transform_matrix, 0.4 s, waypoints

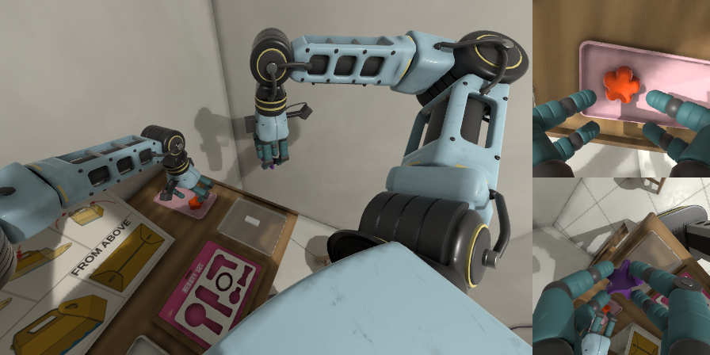R 370 -262 202, 0 0 -100, -94 34 0, 15, tips 19 -15 129, 19 16 130, -19 19 130, -19 -20 131. L 516 -74 38, 2 -3 -100, 78 63 0, 44, tips 19 30 114, 19 -30 114, -19 -30 114, -19 30 114. Base. Head -38 50. Camera 114 -50 525, 50 -39 -77, -62 -79 0
right matrix: -0.343 -0.939 -0.001 0.370 -0.939 0.343 -0.003 -0.262 0.003 0.000 -1.000 0.202; gripper: 0.015; thumb: 0.019 -0.015 0.129; index: 0.019 0.016 0.130; middle: -0.019 0.019 0.130; ring: -0.019 -0.020 0.131
left matrix: -0.628 0.778 0.021 0.516 0.777 0.629 -0.027 -0.074 -0.035 -0.001 -0.999 0.038; gripper: 0.044; thumb: 0.019 0.030 0.114; index: 0.019 -0.030 0.114; middle: -0.019 -0.030 0.114; ring: -0.019 0.030 0.114
base: 0.000 0.000 0.000
head: -0.665 0.874

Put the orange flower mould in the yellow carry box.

right gripper: 0.000; thumb: 0.019 -0.010 0.127; index: 0.019 0.006 0.126; middle: -0.019 0.005 0.126; ring: -0.019 -0.005 0.126
left matrix: -0.651 0.758 0.042 0.523 0.756 0.653 -0.047 -0.078 -0.063 0.001 -0.998 0.002; index: 0.019 -0.031 0.114
